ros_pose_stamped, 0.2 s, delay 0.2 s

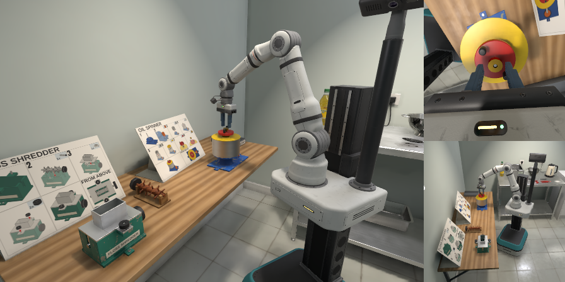R 168 -476 238, 0 -2 -100, 22 -98 2, 40. Base. Camera 797 574 542, -43 -85 -31, -89 46 -2
pose: {position: {x: 0.1678, y: -0.4762, z: 0.2375}, orientation: {x: 0.994, y: 0.111, z: -0.002, w: 0.011}}
gripper: {position: 0.0400}
base: {forward: 0.0000, left: 0.0000, turn_left: 0.000}

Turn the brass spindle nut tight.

pose: {position: {x: 0.1600, y: -0.4428, z: 0.3017}, orientation: {x: 0.985, y: 0.109, z: 0.010, w: 0.135}}
gripper: {position: 0.0768}
